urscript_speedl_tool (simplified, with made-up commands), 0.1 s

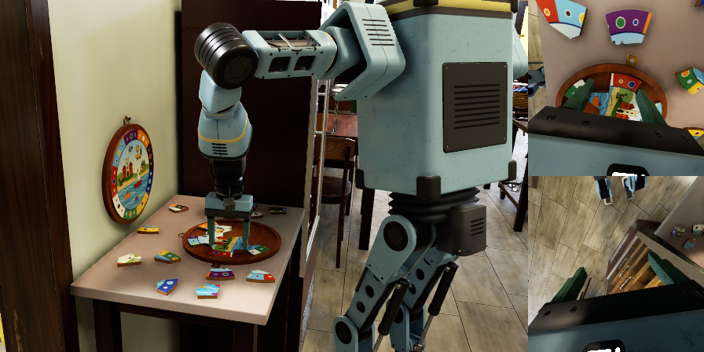R 344 239 1544, 0 100 0, -85 0 -53, 110. L -71 520 1108, 0 100 0, -99 0 16, 75. Base. Camera 569, 1 30 95, 100 -4 0

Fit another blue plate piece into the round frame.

right: speedl(in_tool([0.000, 0.000, 0.000, 0.00, 0.00, 0.00]), a=5)
right: rq_move(0)
left: speedl(in_tool([0.226, -0.015, 0.007, 0.00, 0.00, 0.00]), a=5)
left: rq_move(82)
set_base([0.000, 0.000, 0.00])
